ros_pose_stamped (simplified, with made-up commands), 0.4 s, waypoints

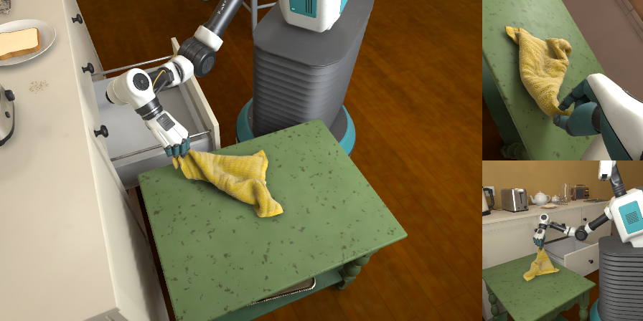R 651 -135 623, 5 1 -100, 11 99 1, 0, tips 15 41 125, 16 59 126, 6 44 66, -10 41 59, -21 41 54. Camera 1096 311 1383, -53 -29 -80, -48 88 0
pose: {position: {x: 0.6507, y: -0.1350, z: 0.6231}, orientation: {x: 0.057, y: 0.998, z: 0.006, w: 0.023}}
gripper: {position: 0.0000}
thumb: {thumb_x: 0.0153, thumb_y: 0.0406, thumb_z: 0.1247}
index: {index_x: 0.0162, index_y: 0.0592, index_z: 0.1259}
middle: {middle_x: 0.0064, middle_y: 0.0441, middle_z: 0.0663}
ring: {ring_x: -0.0096, ring_y: 0.0413, ring_z: 0.0594}
little: {little_x: -0.0215, little_y: 0.0406, little_z: 0.0535}

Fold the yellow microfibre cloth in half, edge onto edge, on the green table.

pose: {position: {x: 0.6495, y: -0.1386, z: 0.6189}, orientation: {x: 0.061, y: 0.998, z: 0.003, w: 0.020}}
gripper: {position: 0.0002}
thumb: {thumb_x: 0.0160, thumb_y: 0.0481, thumb_z: 0.1223}
index: {index_x: 0.0169, index_y: 0.0517, index_z: 0.1238}
middle: {middle_x: 0.0063, middle_y: 0.0440, middle_z: 0.0669}
ring: {ring_x: -0.0097, ring_y: 0.0414, ring_z: 0.0593}
little: {little_x: -0.0211, little_y: 0.0405, little_z: 0.0542}
